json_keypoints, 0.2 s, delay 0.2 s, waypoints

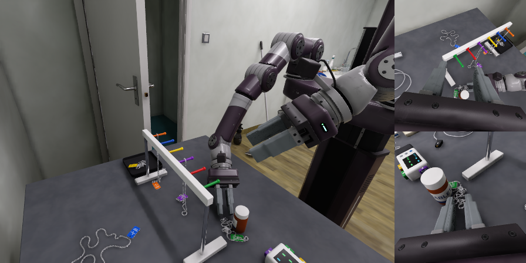R 550 123 827, 25 81 -53, 95 -30 0, 20. L 567 213 1104, 67 -36 -65, -47 -88 0, 50. Base. Camera 804 481 1292, -34 -83 -44, -93 35 6
{"right": {"points": [519.8, 26.6, 890.6, 530.9, 129.4, 826.6, 569.0, 117.5, 826.5]}, "left": {"points": [486.6, 256.2, 1181.2, 550.9, 182.2, 1103.6, 583.8, 244.0, 1103.4]}, "base": [0.0, 0.0, 0.000]}

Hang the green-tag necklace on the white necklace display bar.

{"right": {"points": [521.2, 32.5, 885.5, 533.2, 135.3, 821.6, 571.2, 123.1, 821.6]}, "left": {"points": [486.3, 255.4, 1180.9, 551.0, 182.0, 1103.2, 583.4, 244.1, 1103.1]}, "base": [0.0, 0.1, 0.000]}
